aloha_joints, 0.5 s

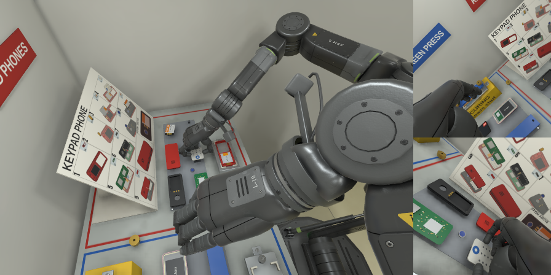R joints 106 51 -122 99 -118 40 -124, 558 -258 875, 0 0 -100, 99 16 0, 23, tips 17 20 107, 17 72 108, 7 44 66, -10 40 59, -21 41 53. L joints 104 27 -67 99 68 -104 65, 501 79 1157, 0 0 -100, -100 0 0, 96, tips 15 12 123, 21 -106 124, 4 -106 125, -13 -107 122, -28 -104 102. Torso joints 274. Base. Camera 526 195 1470, -1 -67 -74, -100 4 -3
[1.817, 0.470, -1.164, 1.734, 1.193, -1.808, 1.136, 1.00, 0.015, 0.012, 0.123, 0.021, -0.106, 0.124, 0.004, -0.106, 0.125, -0.013, -0.107, 0.122, -0.028, -0.104, 0.102, 1.844, 0.894, -2.133, 1.721, -2.061, 0.696, -2.169, 0.24, 0.017, 0.020, 0.107, 0.017, 0.072, 0.108, 0.007, 0.044, 0.066, -0.010, 0.040, 0.059, -0.021, 0.041, 0.053, 0.274, 0.000, 0.000, 0.000]

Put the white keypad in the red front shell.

[1.816, 0.470, -1.165, 1.732, 1.192, -1.806, 1.134, 1.00, 0.015, 0.012, 0.123, 0.021, -0.106, 0.124, 0.004, -0.106, 0.125, -0.013, -0.107, 0.122, -0.028, -0.104, 0.102, 1.936, 1.143, -2.138, 2.036, -2.144, 0.822, -2.143, 0.08, 0.017, 0.024, 0.106, 0.018, 0.067, 0.107, 0.007, 0.045, 0.065, -0.010, 0.041, 0.058, -0.022, 0.042, 0.052, 0.274, 0.000, 0.000, 0.000]
